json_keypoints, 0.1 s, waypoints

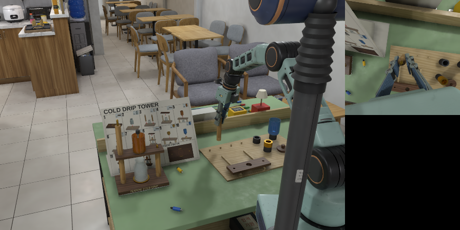R 670 230 170, 17 18 -97, 73 -69 0, 21. Base. Camera -659 359 805, 91 6 -41, 6 -100 -2
{"arm": {"points": [649.9, 208.2, 286.6, 655.5, 244.0, 170.4, 685.1, 216.0, 170.3]}, "base": [0.0, 0.0, 0.000]}

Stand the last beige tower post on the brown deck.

{"arm": {"points": [609.1, 254.4, 331.7, 618.4, 285.9, 215.2, 640.7, 264.8, 215.4]}, "base": [-0.4, -0.3, 0.000]}
